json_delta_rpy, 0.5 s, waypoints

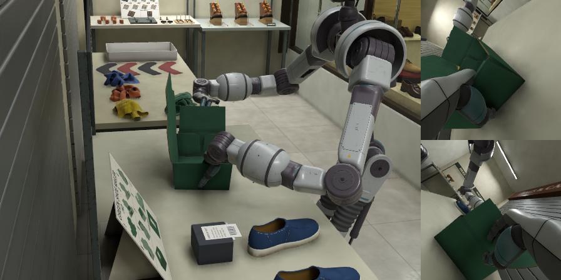R 602 -252 145, 27 68 -68, -22 73 65, 32, tips 22 32 153, 30 84 154, 6 84 154. L 606 141 33, 41 -5 -91, 6 100 -3, 8, tips 20 -44 152, 29 -71 153, 6 -73 154. Base. Camera 693 1938 945, -6 -92 -38, -100 5 3

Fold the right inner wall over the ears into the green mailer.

{"right": {"position": {"x": -1.0, "y": 76.7, "z": -4.6}, "rotation": {"roll": -8.6, "pitch": 0.2, "yaw": -3.4}, "thumb": {"thumb_x": -0.1, "thumb_y": 0.1, "thumb_z": 0.0}, "index": {"index_x": 0.6, "index_y": 0.1, "index_z": 0.0}, "middle": {"middle_x": -1.0, "middle_y": 0.0, "middle_z": 1.0}}, "left": {"position": {"x": 1.4, "y": 1.0, "z": -8.1}, "rotation": {"roll": -0.2, "pitch": -1.0, "yaw": -0.2}, "grip": 0.03, "thumb": {"thumb_x": 0.6, "thumb_y": -2.6, "thumb_z": -0.3}, "index": {"index_x": 0.0, "index_y": 1.5, "index_z": 0.4}, "middle": {"middle_x": 0.0, "middle_y": -0.2, "middle_z": 0.0}}, "base": {"forward": -0.6, "left": 0.2, "turn_left": 0.0}}
